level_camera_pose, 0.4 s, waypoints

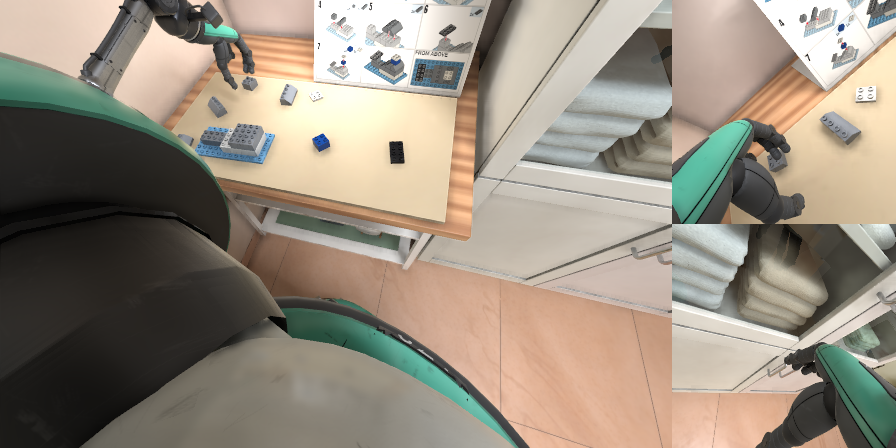R 563 350 119, 0 100 -1, 69 1 72, 96, tips 15 -12 123, 21 106 124, 4 106 125, -13 107 122, -28 104 102. L -274 372 617, 1 100 -2, -39 -2 -92, 52, tips 15 -14 124, 24 -81 126, 6 -80 125, -10 -40 66, -21 -39 60. Base. Camera 466, -7 90 44, 100 8 0
R641588280500600499569501572096t500500500i500500500m500500500r500500500l500500500 L431593404501600498461498408052t500500500i500500500m500500500r500500500l500500500 B500500500

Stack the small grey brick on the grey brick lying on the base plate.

L427597420501600500455500410054t500501500m500499500l500501500
